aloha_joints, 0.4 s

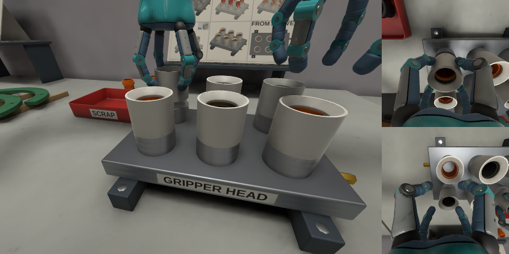R joints 90 44 -64 114 99 -96 47, 373 -95 181, 1 0 -100, 74 68 1, 65, tips 0 -39 123, 40 0 123, 0 40 123, -39 0 123. L joints 89 41 -72 102 -85 90 32, 429 93 135, 0 -1 -100, 67 -74 1, 51, tips 0 32 122, 32 0 122, 0 -33 123, -33 0 123. Torso joints 405. Base. Head 10 31. Camera 166 15 200, 84 14 -52, 17 -99 0
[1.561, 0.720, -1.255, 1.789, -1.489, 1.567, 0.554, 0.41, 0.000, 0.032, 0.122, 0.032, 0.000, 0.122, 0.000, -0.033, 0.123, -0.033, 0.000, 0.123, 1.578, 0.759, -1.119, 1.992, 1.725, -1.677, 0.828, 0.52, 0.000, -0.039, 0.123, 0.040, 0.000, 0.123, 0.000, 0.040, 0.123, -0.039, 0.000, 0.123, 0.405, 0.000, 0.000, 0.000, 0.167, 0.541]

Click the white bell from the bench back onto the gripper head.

[1.534, 0.710, -1.275, 1.789, -1.522, 1.543, 0.555, 0.29, 0.000, 0.016, 0.117, 0.009, 0.000, 0.114, 0.000, -0.009, 0.114, -0.010, 0.000, 0.114, 1.577, 0.759, -1.120, 1.991, 1.724, -1.676, 0.826, 0.52, 0.000, -0.039, 0.123, 0.039, 0.000, 0.123, 0.000, 0.040, 0.123, -0.039, 0.000, 0.123, 0.405, 0.000, 0.000, 0.000, 0.169, 0.538]
